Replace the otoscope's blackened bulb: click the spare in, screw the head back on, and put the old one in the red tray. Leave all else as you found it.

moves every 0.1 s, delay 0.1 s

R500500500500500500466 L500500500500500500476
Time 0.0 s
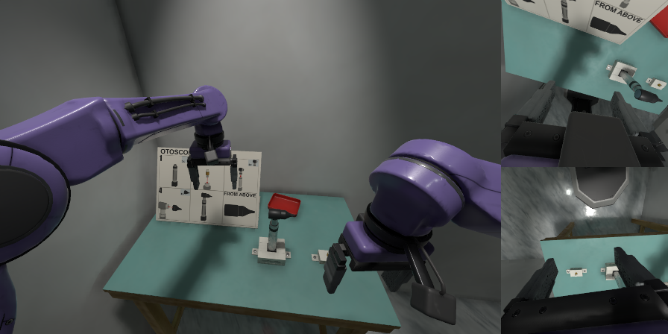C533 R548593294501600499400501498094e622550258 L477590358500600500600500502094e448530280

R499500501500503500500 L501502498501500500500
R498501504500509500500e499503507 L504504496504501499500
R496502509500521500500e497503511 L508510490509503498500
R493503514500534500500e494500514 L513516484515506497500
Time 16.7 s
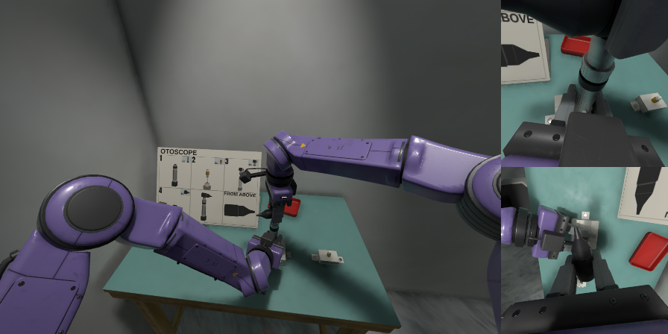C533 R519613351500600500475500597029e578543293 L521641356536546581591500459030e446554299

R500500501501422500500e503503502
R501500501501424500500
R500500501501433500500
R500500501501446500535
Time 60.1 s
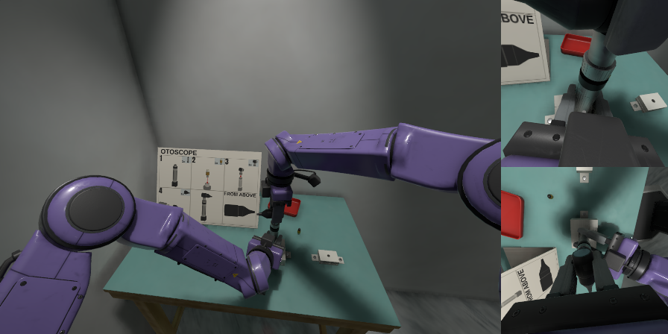C533 R519613351499600499498499400029e566533286 L521641356536545582591501459030e446554299

R501501501500573499500
R501501501500572499500
R502501500500570499500e474492489
R502501500500562499500e461492483
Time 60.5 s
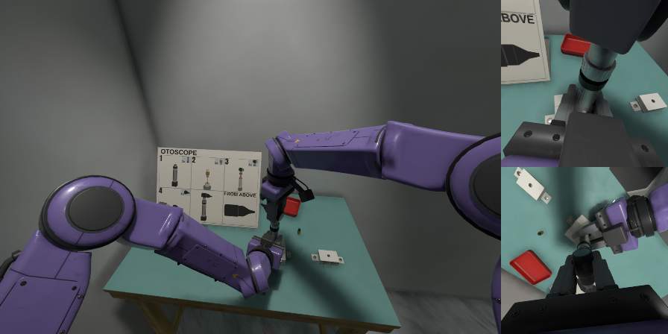C533 R519613352499600500425499434029e560530284 L521641356536545582591501460030e446554299

R502501500499550499535e447494479
R501500500499532498500
R501500500
hold
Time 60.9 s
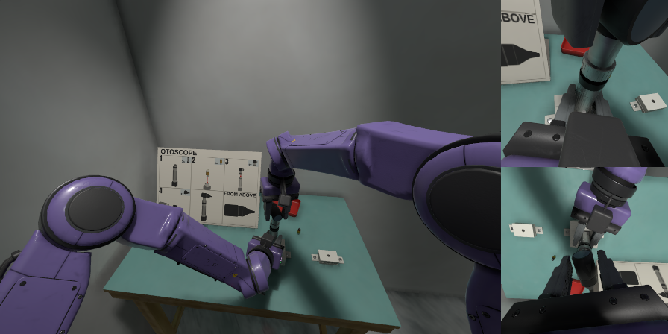C533 R520614352499600499401499489058e547528278 L521641356536545582592500460030e446554299

R501498500501499500500
R500491500501488500500e511497500
R499483500501474500500e526496504
R499477500500455500500
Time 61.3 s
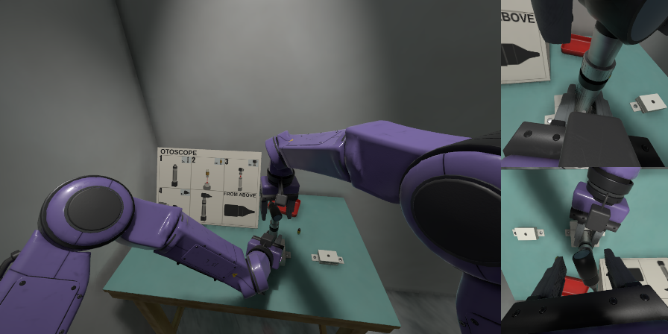C533 R520613352500600500400500491064e546528277 L521641356536545582592500460030e446554299

R501477500500439500500e539500509
R501484500500429499500e538504512
R501491501501424500500e534507513
R500497501501423500500
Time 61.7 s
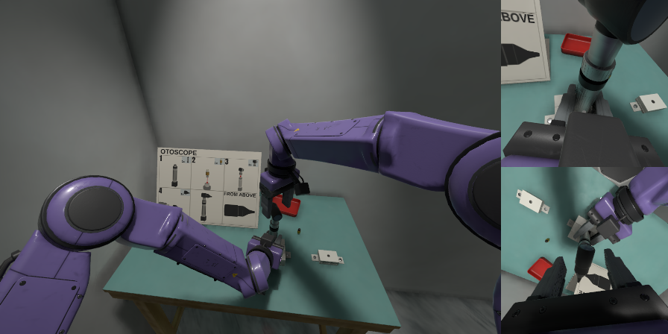C533 R520606351500600500423500436064e557528280 L521641356536545582592500460030e446554299

R500499500501422500500
R500500500501422499500
R500500500500422499500
R500500500500422499500e513509508
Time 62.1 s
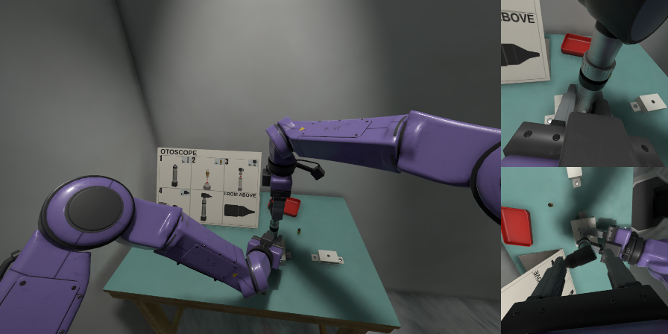C533 R520605351500600500502500400064e566530284 L521641356536545582592500460030e446554299

R500500500500422499500
R500500500501422500500
R500500500501422500500
R500500500500422500500
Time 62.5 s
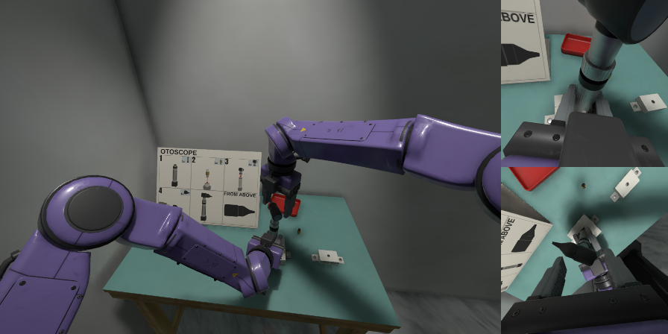C533 R520605352500600500579500439064e571533286 L521641356536545582592500460030e446554299

R500500500500422499500e508507506
R499500500500422499500
R499500500501422500500
R500500500500422500500
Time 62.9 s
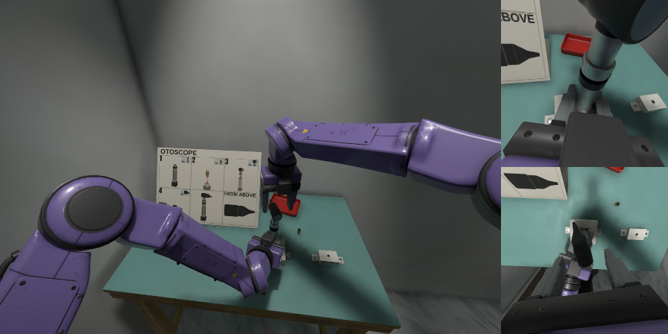C533 R520605352500600500597500523064e574536289 L521641356536545582592500460030e446554299

R500500501500422500500e506507504
R500500501500422500500
R499500500500422500500
R500500500501422499500
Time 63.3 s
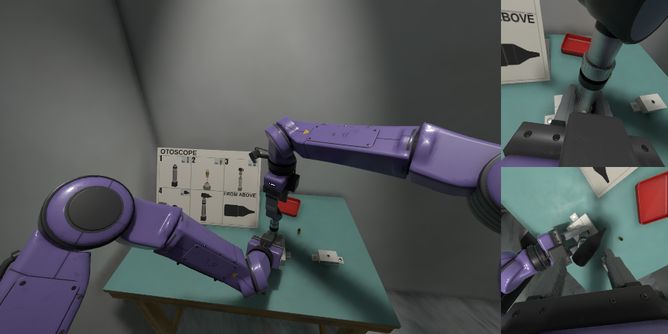C533 R520605352500600500543500590064e576539290 L521641356536545582592500460030e445554299

R500500500501422500500
R500500500501422499500
R500502500500422499500e503504503
R500510500500422499500
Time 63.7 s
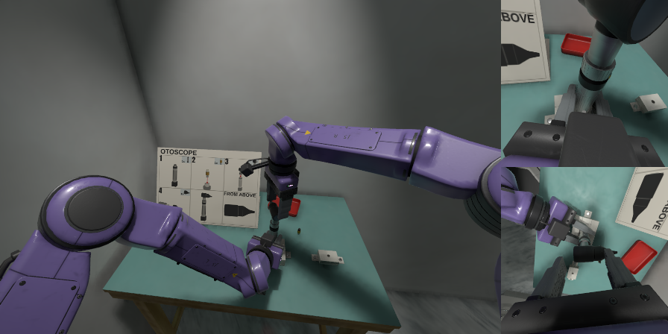C533 R520605352500600500457500590064e578541291 L521641356536545582592500460030e446554299

R500519500500424499500
R500524500500433500500
R500522500500445500488
R500514500500465500500
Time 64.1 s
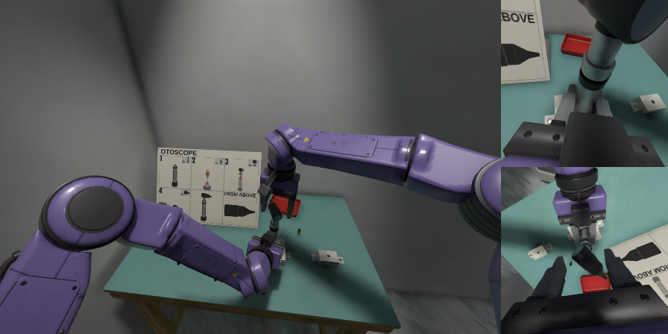C533 R520610352500600500403500526064e580544293 L521641356536545582592500460030e446555299

R499507500500482500500
hold
R500501500500498500460
R500500500500500500460
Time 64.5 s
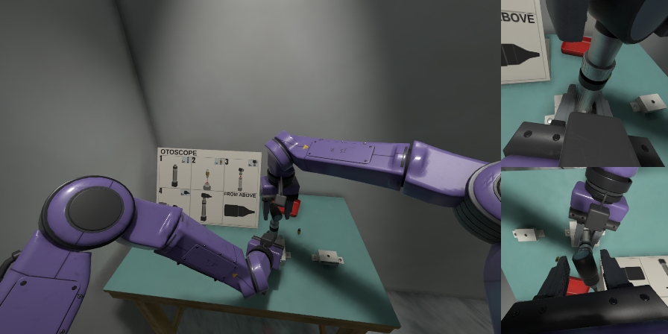C533 R520614352500600500400500495052e581546295 L521641356536545582592500460030e446555299

R500500500500500500490
R500500500500500500490
R500500500500500500490
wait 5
R500500500500514500500
R500500500500529500500
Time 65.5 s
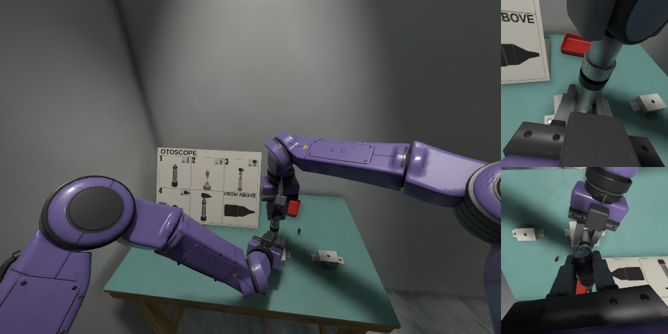C533 R520614352500600500400500494029e581546295 L521641356536545582592500460030e446555299

R500500500500549500500e496495497
R500500500500563500500
R500500500500573500500
R500500500500577500500
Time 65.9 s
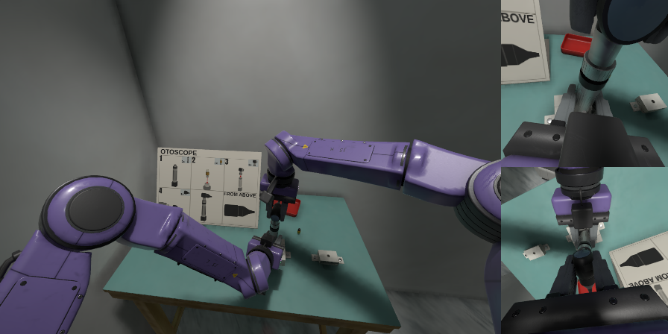C533 R520613352500600500408500539029e580545294 L521641356536545582592500460030e446554299

R500500501500578500500
R500500501500578500500e495493497
R500500501500578500500
R500500501501578500500
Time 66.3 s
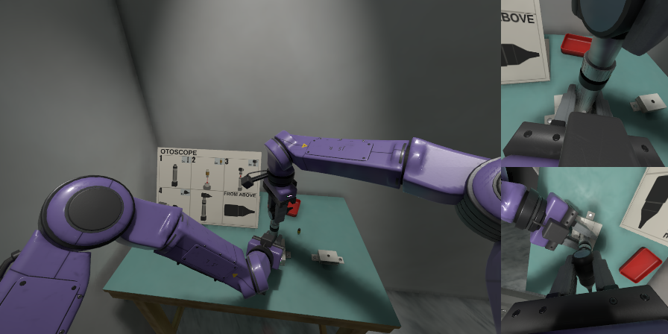C533 R520613352500600499471501596029e579544294 L521641356536545582592500460030e446554299

R500500500501578499500
R500500501501578499500e494492495
R500500501501578499500
R501500501501578499500
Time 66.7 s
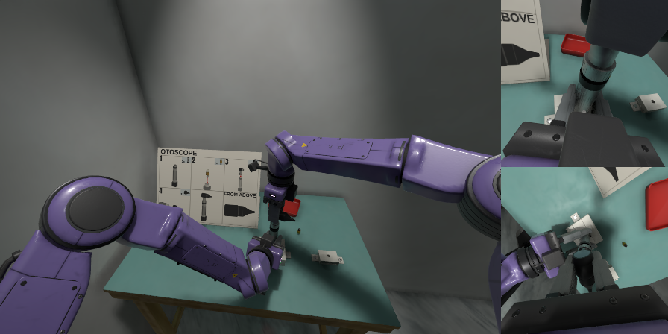C533 R520614351499600499557501582029e577542293 L521641356536545582592500460030e446555299

R501500501501578499500e491490494
R501500501500578499500
R501500500500578499500
R501500500500578499500
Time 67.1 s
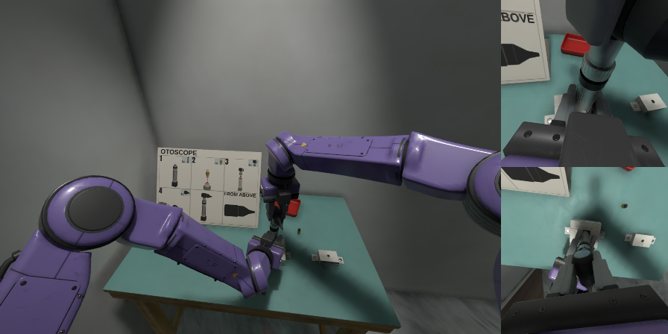C533 R520614352499600500600501508029e575539291 L521641356536545582592500460030e446555299

R500500500500578499500e486489493
R500500500499578499500
R500500500499578499500
R500500500499578499500
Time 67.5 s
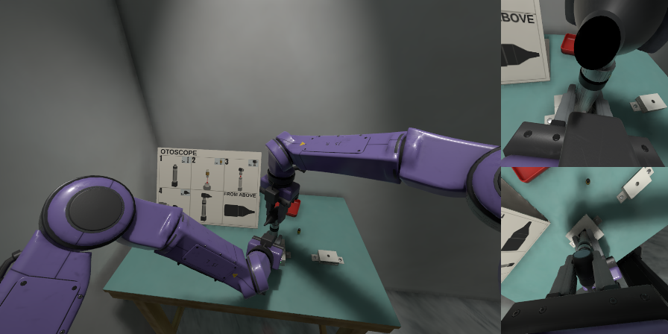C533 R520614352499600500569501427029e572536289 L521641356536545582592500460030e446555299

R501500500499578499500e482490491
R501500500499578499500
R501500500499578499500
R500500500499578499500
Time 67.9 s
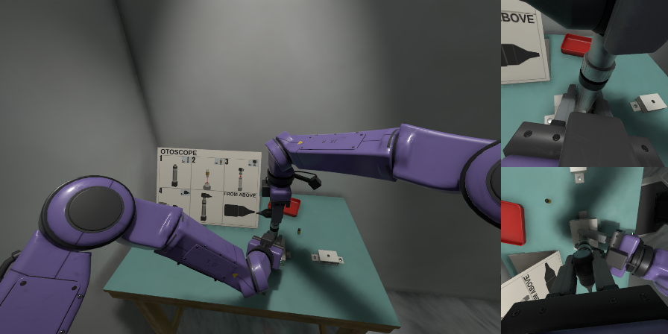C533 R520614352499600500487500401029e567533286 L521641356536545582592500460030e446554299

R500500500499578499500e477490490
R500500500499576499500e472490488
R500501499499566499500e455489481
R501500500499553499535e441493477
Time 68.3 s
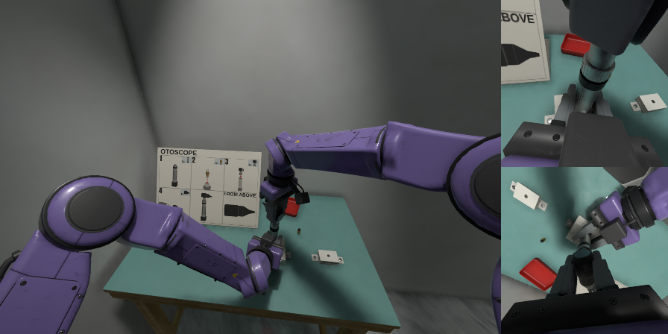C533 R520614352499600500415499448029e560530283 L521641356536545582592500460030e446555299

R501500500500534499500e449496480
hold
hold
R501498500500499500500
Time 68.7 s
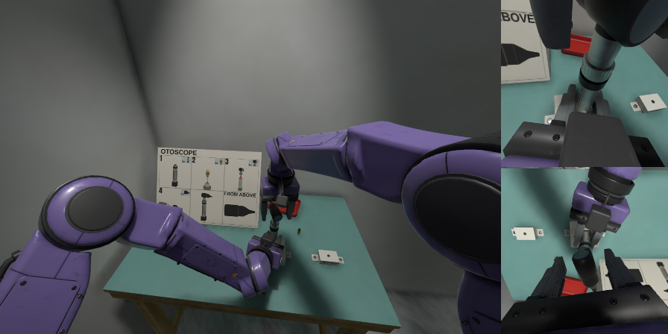C533 R520614352500600500400500493064e545528277 L521641356536545582592499460030e446555299

R500491500500488500500e513498502
R499483500500473500500e528497505
R499477500500454500500e535497507
R500477500501439500500e539500509
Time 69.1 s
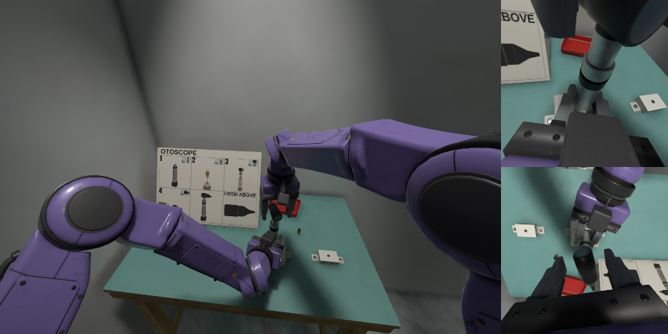C533 R520611352500600500401500483064e548528278 L521641356536545582592500460030e446554299

R500484500501429499500e538504512
R500491500501424499500e534507513
R500497501500423499500e527509512
R500499501500422500500
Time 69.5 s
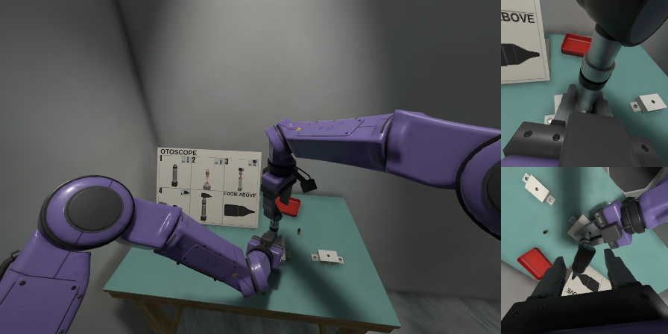C533 R520605351500600500439500420064e560528281 L521641356536545582592500460030e445554299

R500500501500422500500
R500500500500422500500
R500500500501422499500e514508507
R500500500501422499500
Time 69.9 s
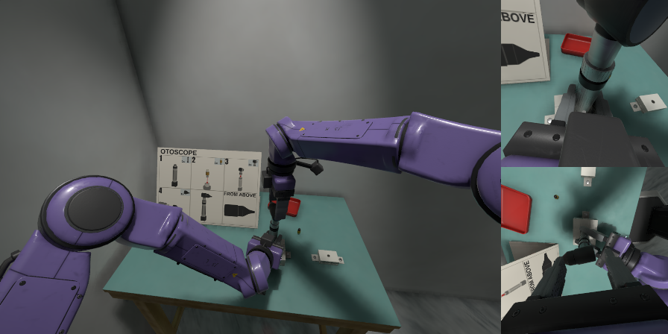C533 R520605352500600500524500403064e567532285 L521641356536545582592500460030e446554299

R500500500501422499500
R500500500500422500500
R500500500500422500500e510507506
R500500500500422500500
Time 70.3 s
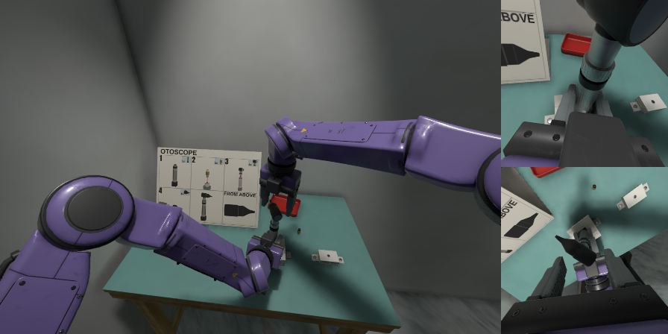C533 R520605352500600500591500458064e572534287 L521641356536545582592500460030e446554299

R499500500501422500500
R500500500501422499500
R500500500501422499500
R500500500500422499500
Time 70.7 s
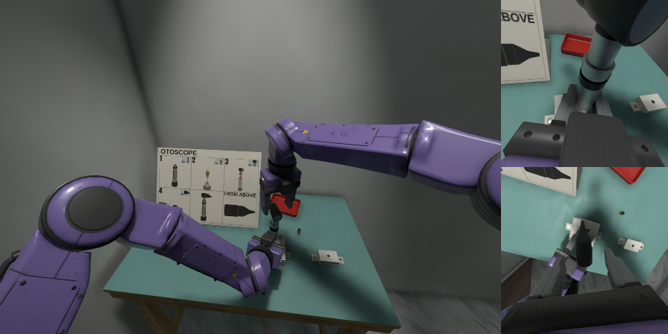C533 R520605352500600500590500544064e575537289 L521641356536545582592500460030e446554299

R500500500500422500500e505506504
R499500500500422500500
R500500500500422500500
R500500500500422499500
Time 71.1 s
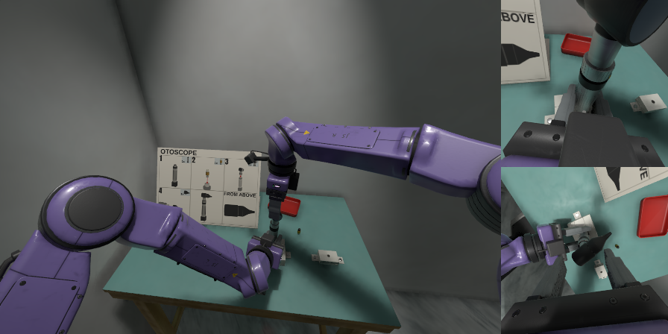C533 R520605352500600500522500598064e577539290 L521641356536545582592500460030e446554299

R500500500500422499500
R500502500500422499500
R500510500500422500500
R500519500500424500500e505509506
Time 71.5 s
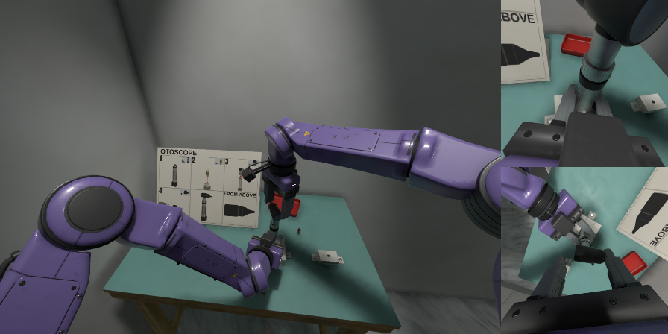C533 R520605352500600500437500578064e578541292 L521641356536545582592500460030e446554299

R500524500500433500500
R500522500501445500488
R499515500500465500500
R499507500500482500500
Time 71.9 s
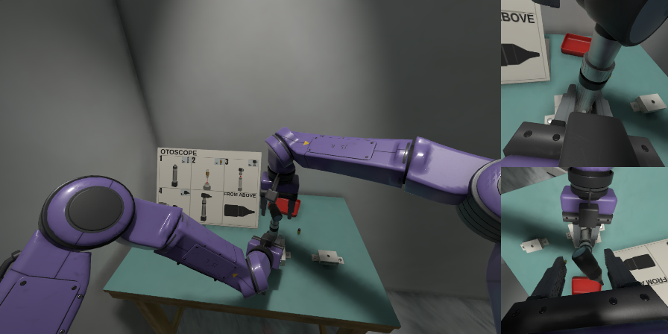C533 R520612352500600500401500510062e580545294 L521641356536545582592500460030e446555299

hold
R500500500500499500460
R500500500500500500460
R501500500500500500490
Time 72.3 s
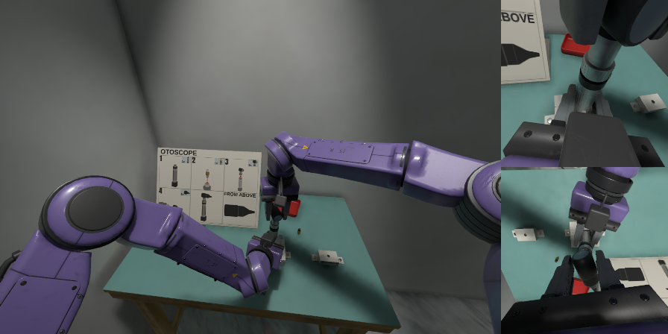C533 R520614352500600500400500494029e581546295 L521641356536545582592500460030e446555299

R500500500500500499490
R500500500500500499490
hold
hold
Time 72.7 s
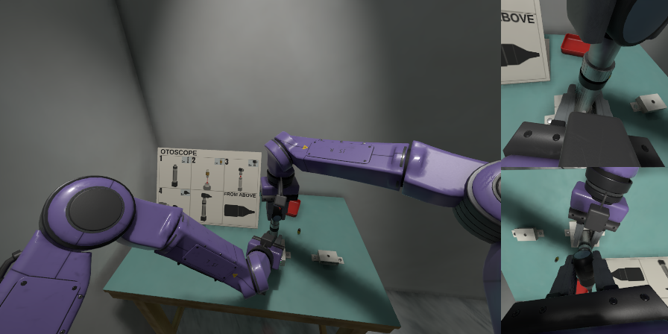C533 R520614352500600500400500494029e580546295 L521641356536545582592500460030e446555299

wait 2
R501500500500514500500
R501500500500529500500
R501500500500549500500
R500500500500563500500
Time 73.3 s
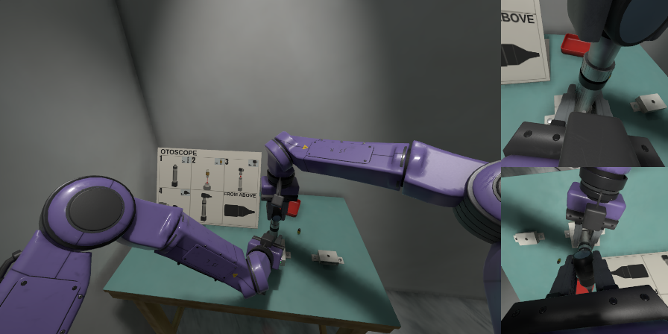C533 R520614352500600500400500507029e581546295 L521641356536545582592500460030e446555299

R500500500500573500500e495494497
R500500500500577500500
R500500501500578500500
R500500501500578500500
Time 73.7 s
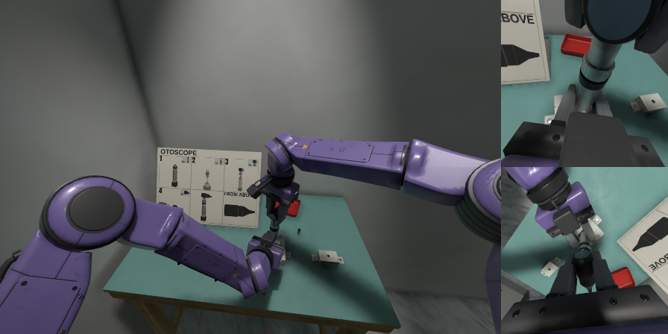C533 R520614352500600499433500574029e580544294 L521641356536545582592501460030e446554299

R501500501500578500500
R501500501500578500500e495492496
R501500501500578499500
R500500500501578499500
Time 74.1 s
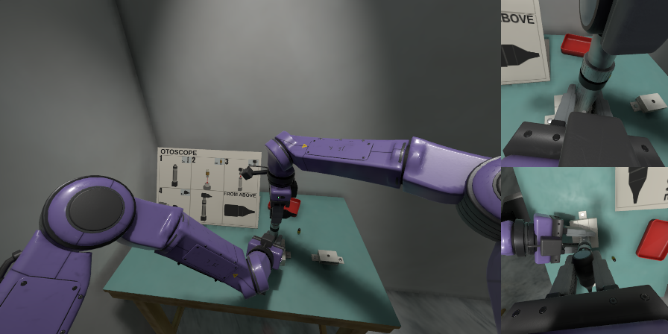C533 R520614352499600499515501599029e578543293 L521641356536545582592501460030e446554299

R500500500501578499500
R500500500501578499500
R501500501500578499500e491491494
R501500501500578499500
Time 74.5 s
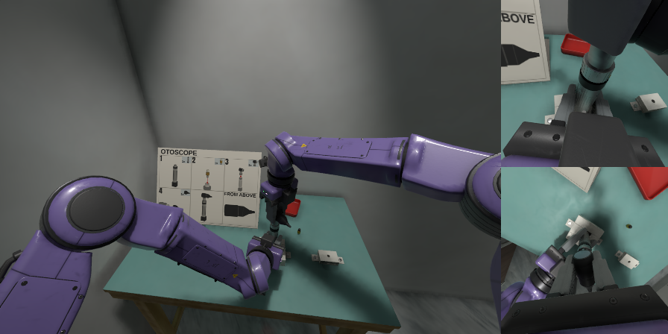C533 R520614352499600499586501550029e577541292 L521641356536545582592500460030e446555299

R501500501500578499500
R501500500500578499500
R501500500500578499500e486489493
R501500500500578498500
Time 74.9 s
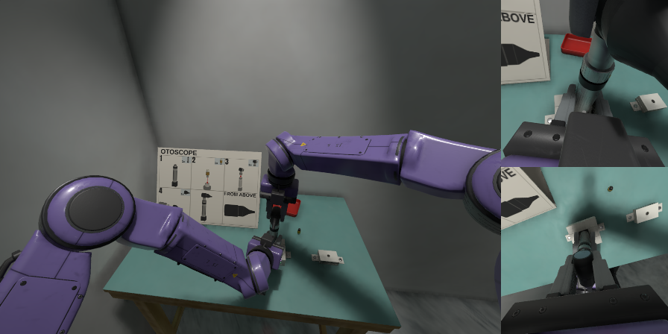C533 R520614352499600499593501464029e574538290 L521641356536545582592500460030e446554299

R500500500500578498500
R500500500499578498500
R501500500499578499500e482490492
R501500500499578499500
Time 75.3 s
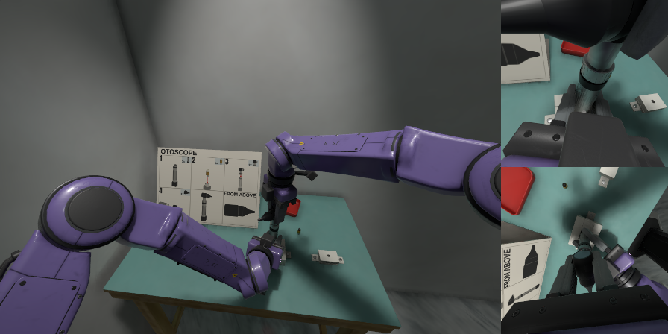C533 R520614352499600500531500405029e570535288 L521641356536545582592500460030e446554299

R501500500499578499500
R500500500499578499500
R500500500499578499500e476491490
R500501500499576499500e472490488
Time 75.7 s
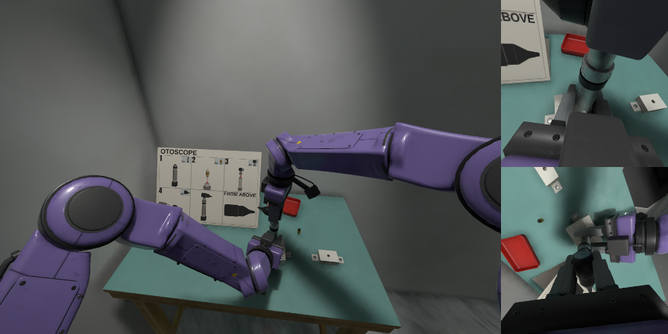C533 R520614352499600500446500416029e564532285 L521641356536545582592500460030e446554299

R500501499499566499500e454489482
R501501500499553499535e441492477
R501500500499534499500e449497481
hold
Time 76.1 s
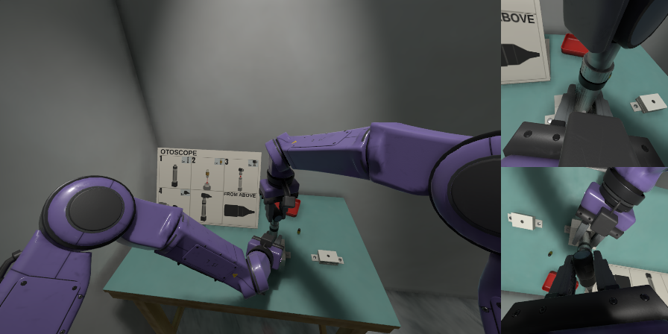C533 R520615351500600499402499479046e551528280 L521641356536545582592500460030e446555299

hold
R501498501500499500500
R500491500501488500500e514497501
R499483499501474500500e529496504
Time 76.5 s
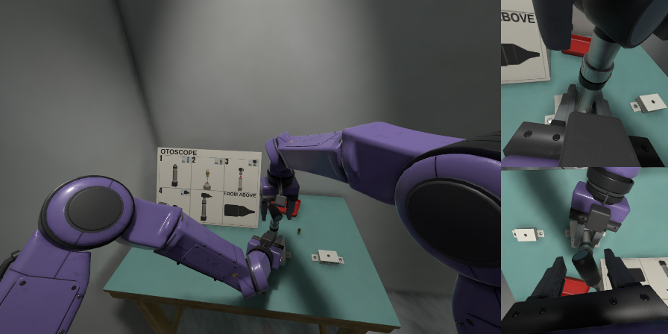C533 R520614352500600499400500494064e544528277 L521641356536545582592500460030e446554299

R499477500501454500500e536496506
R500477500500439500500e539500510
R501484500500429500500e537504512
R500492500500425499500e533507513
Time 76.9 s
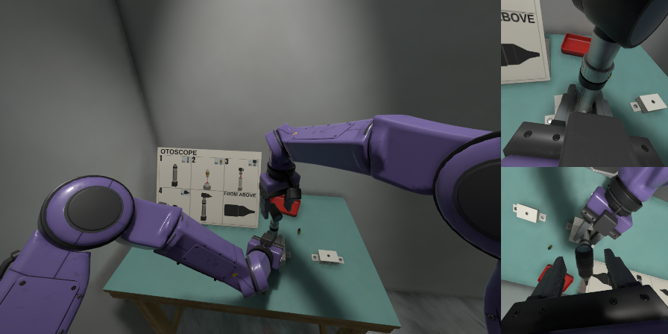C533 R520608352500600500412500453064e554527279 L521641356536545582592500460030e446554299

R500497501501423499500e527509512
R500499501501422499500
R500499500500422500500
R500500500500422500500
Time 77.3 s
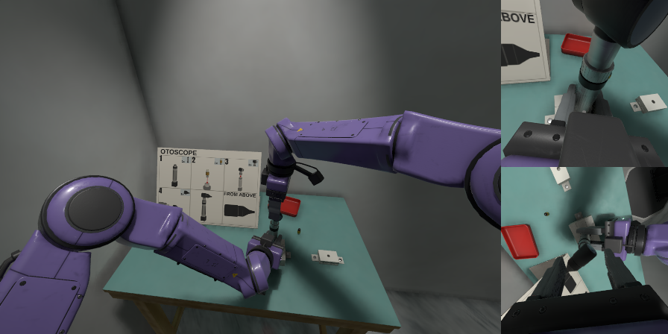C533 R520606352500600500479500402064e564530283 L521641356536545582592500460030e446554299

R500500500500423500500e514508508
R500502500501423500500
R500510500501423499500
R500519500501425499500
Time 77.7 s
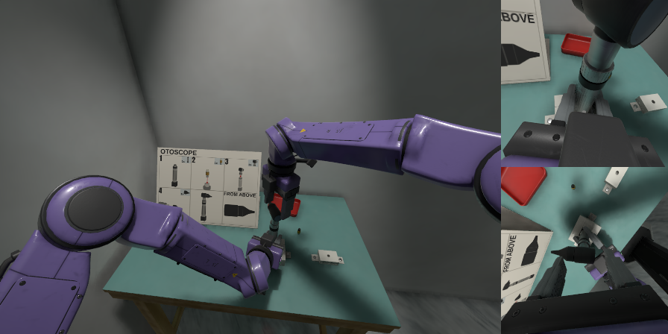C533 R520606352500600500563500422064e569533286 L521641356536545582592500460030e446554299

R500524500500433499500
R500522500500445500488
R500515500500465500500
R500507500500482500500
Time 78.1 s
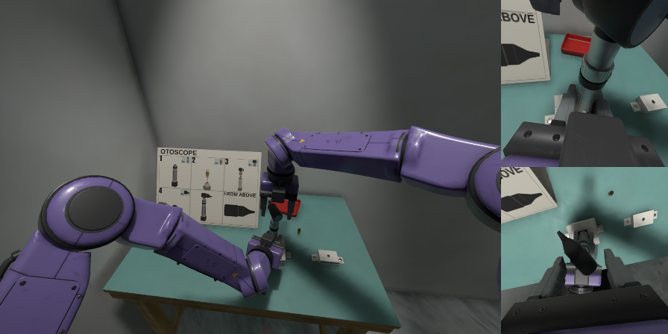C533 R520612352500600500599500490051e573537290 L521641356536545582592500460030e446554299

hold
R499500500500498500460
R499500500500500500460
R500500500500500500490
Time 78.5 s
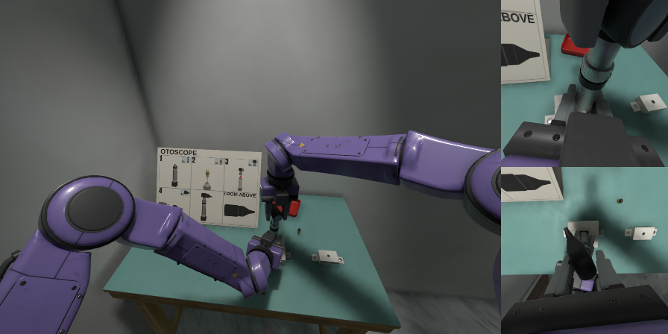C533 R520614352500600500600500506031e574539291 L521641356536545582592500460030e446554299

R500500500500501500490
R500500500500500500490
R500500500500500500490
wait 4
R500500500500511500500e497497498
R500500500500524501500
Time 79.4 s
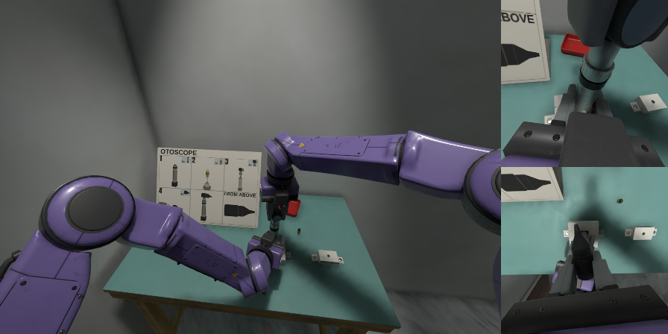C533 R520614352500600500600500506029e574539291 L521641356536545582592500460030e446554299

R500500500500541501500
R500500500500553500500
R499501500500560500500e490492494
R499501501500563500500
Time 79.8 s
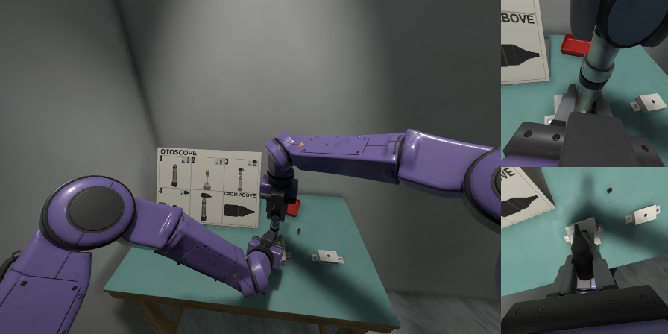C533 R520614352500600500595500469029e573537290 L521641356536545582592501460030e446554299

R499501501500563500500
R500501501501562500500
R500500501501555500500
R500500501501546500500
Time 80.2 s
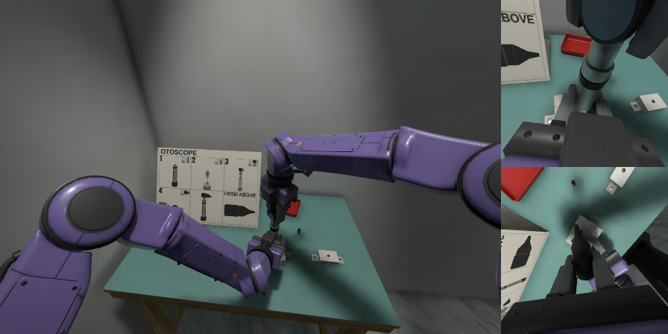C533 R520614352500600499551499414029e569535288 L521641356536545582592500460030e446555299

R500500501501535500500e492494494
R500500501501527500500
R500500501501520500500
R501500501501516500500
